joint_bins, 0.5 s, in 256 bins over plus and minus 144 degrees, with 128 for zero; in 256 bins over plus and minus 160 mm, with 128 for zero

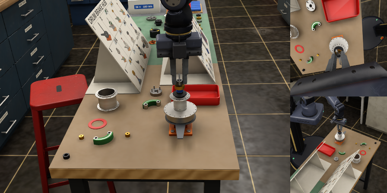R joints 35 33 84 0 63 69, 436 -268 153, 0 -1 -100, -97 24 -1, 17. Torso joints 518. Camera 682 545 573, -16 -86 -48, -97 22 -7

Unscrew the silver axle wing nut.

128 128 128 128 128 71 0 128
